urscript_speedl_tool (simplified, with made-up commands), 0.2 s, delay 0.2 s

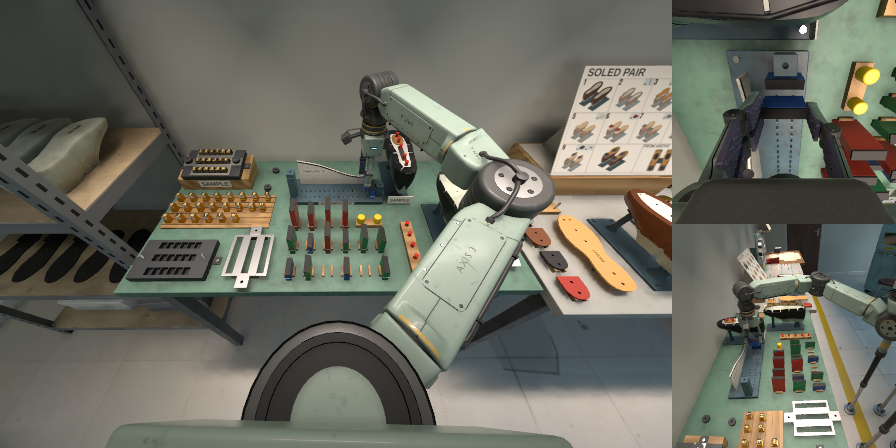R 98 447 572, -1 100 0, 1 0 -100, 49. Base. Head 1 50. Camera 544, 0 77 64, 100 0 0

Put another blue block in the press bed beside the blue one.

speedl(in_tool([-0.001, -0.001, 0.004, 0.00, 0.00, 0.00]), a=5)
rq_move(160)
set_base([0.000, 0.000, 0.00])
set_head([0.00, 0.00])
